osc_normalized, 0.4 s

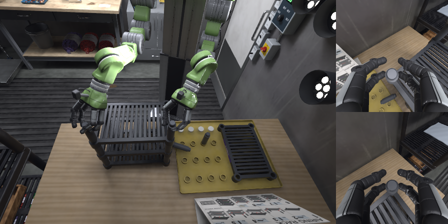R 803 -175 405, 67 -22 -70, -32 -95 0, 24, tips 18 -20 147, 18 20 146, -18 21 147, -18 -21 147. L 698 127 402, 66 -25 -71, -35 -94 0, 24, tips 18 20 147, 18 -20 147, -18 -21 147, -18 21 147. Base. Camera 1058 175 947, -61 -11 -79, -26 96 7

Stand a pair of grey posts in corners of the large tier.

[0.001, -0.005, -0.084, 0.000, 0.000, 0.000, 0.56, 0.000, -0.012, -0.006, 0.000, 0.015, -0.001, 0.000, 0.013, 0.000, 0.000, -0.011, 0.000, -0.003, 0.000, -0.082, 0.000, 0.000, 0.000, 0.56, -0.003, 0.013, 0.001, 0.000, -0.013, 0.000, 0.000, -0.012, 0.006, 0.000, 0.012, 0.006, 0.000, 0.000, 0.000]
